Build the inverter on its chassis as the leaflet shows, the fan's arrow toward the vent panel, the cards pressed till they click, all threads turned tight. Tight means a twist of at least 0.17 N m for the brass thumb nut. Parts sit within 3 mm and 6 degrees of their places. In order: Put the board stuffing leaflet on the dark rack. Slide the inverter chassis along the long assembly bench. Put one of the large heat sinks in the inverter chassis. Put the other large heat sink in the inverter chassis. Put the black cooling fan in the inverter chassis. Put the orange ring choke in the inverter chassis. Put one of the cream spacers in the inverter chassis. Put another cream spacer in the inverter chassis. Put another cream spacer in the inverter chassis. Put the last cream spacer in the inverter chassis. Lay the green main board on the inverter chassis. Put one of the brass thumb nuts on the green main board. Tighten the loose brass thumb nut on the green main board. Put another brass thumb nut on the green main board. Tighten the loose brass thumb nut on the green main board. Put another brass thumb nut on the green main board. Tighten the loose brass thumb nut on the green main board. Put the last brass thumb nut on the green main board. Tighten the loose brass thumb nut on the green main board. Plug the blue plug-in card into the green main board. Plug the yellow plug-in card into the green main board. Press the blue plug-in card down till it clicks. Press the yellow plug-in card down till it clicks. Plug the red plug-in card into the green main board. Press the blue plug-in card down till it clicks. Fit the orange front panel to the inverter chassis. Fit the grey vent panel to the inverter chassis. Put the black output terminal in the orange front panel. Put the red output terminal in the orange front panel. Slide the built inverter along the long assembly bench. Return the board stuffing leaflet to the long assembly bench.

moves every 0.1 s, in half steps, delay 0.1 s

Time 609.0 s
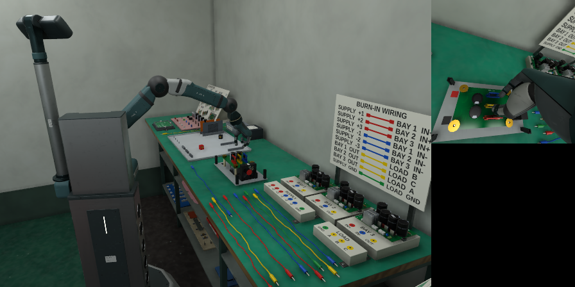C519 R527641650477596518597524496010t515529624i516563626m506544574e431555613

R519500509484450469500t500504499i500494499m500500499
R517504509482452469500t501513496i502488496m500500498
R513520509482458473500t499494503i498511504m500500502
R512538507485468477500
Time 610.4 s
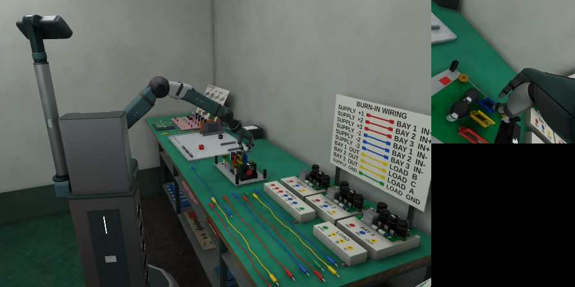C519 R533649651501600496593500536007t515531624i515562626m506544575e432557614

R496526500500502502500
R498528500
R500520500
R500510500500500498500
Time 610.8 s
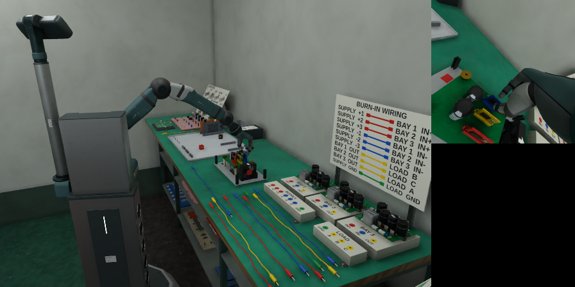C519 R533654651500600497593501536007t515531624i515562626m506544575e433558615

hold
hold
Rt500505500i501494500
hold
Rt500505500i501493500
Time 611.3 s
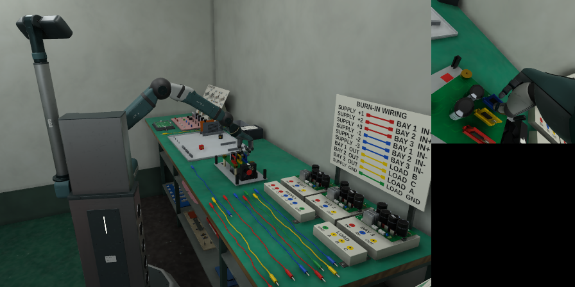C519 R533655651501600497593500536006t515532624i515561626m506544575e434559615

Rt500505500i501493500
Rt500501500
Rt501506498i501494497m500500499
Rt501514495i502487494m500500497
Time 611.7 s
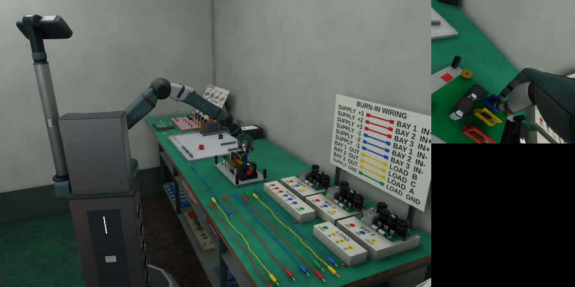C519 R533655651501600497593500536000t515536625i516555626m506544575e434559615

Rt502521491i503481490
Rt502516494i503486494m500500497
Rt501509497i501492497m500500497
Rt501510496m500500497
